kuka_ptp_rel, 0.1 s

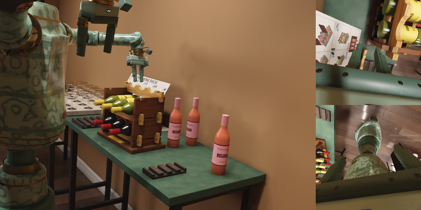R joints 138 71 -98 130 -94 127 -132, 277 -269 451, -9 13 -99, -48 -88 -7, 110. L joints 63 85 -55 86 137 -103 -25, 416 519 278, 12 -30 -95, -84 -54 7, 29. Torso joints 377. Base. Camera 379 -1150 495, 9 98 -20, 99 -7 9

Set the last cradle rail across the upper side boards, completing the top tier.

L: PTP_REL {A1 -2.42, A2 1.28, A3 -1.26, A4 -0.89, A5 -0.58, A6 3.89, A7 -4.96}
